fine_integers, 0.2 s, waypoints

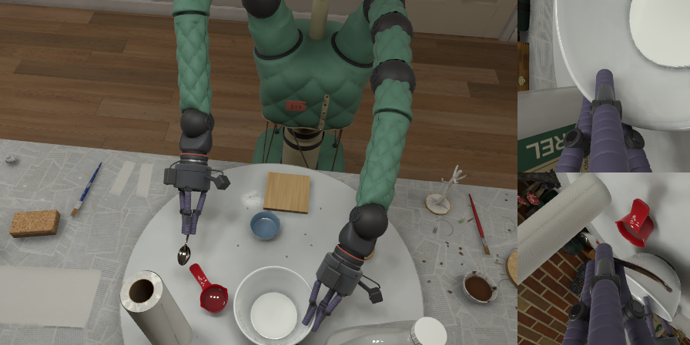R 756 -265 127, 84 3 -55, -55 2 -84, 8. L 914 27 77, 70 -37 -61, -70 -54 -47, 11. Camera 1191 -59 966, -59 -6 -81, -12 99 1
75627,-26466,12698,-16043,16181,-8383,815,91360,2742,7669,-23303,14776,-13574,1071

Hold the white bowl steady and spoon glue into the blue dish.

77914,-21009,15315,-17626,15603,-6578,686,91391,2721,7570,-23286,14721,-13557,687
